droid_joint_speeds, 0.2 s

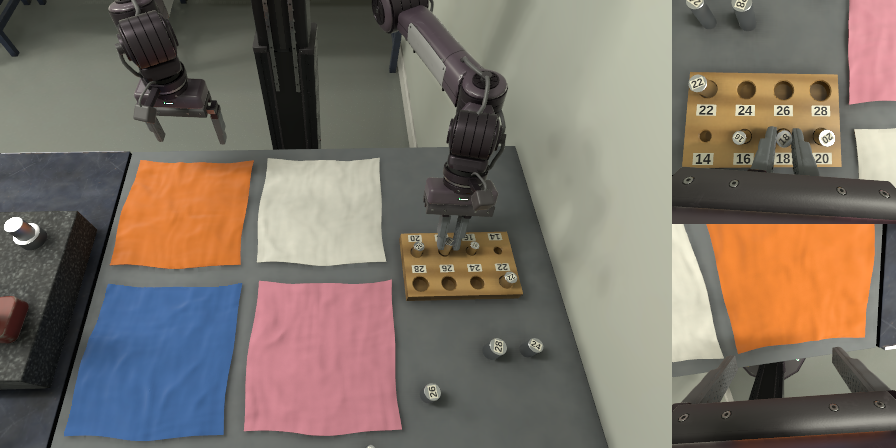R joints -17 -2 -12 122 -21 -107 32, 339 -121 1023, 0 0 -100, 0 -100 0, 110. L joints 0 7 25 91 -41 -65 17, 512 373 961, 43 0 -90, 0 -100 0, 17. Torso joints 945. Base. Camera 859 180 1626, -49 -2 -87, -5 100 1

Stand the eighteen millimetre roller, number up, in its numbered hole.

[0.00, 0.00, 0.00, 0.00, 0.00, 0.00, 0.00, 0.00, -0.03, 0.03, -0.06, -0.05, 0.08, 0.07, -0.02, 0.94, 0.000, 0.000, 0.000, 0.00]
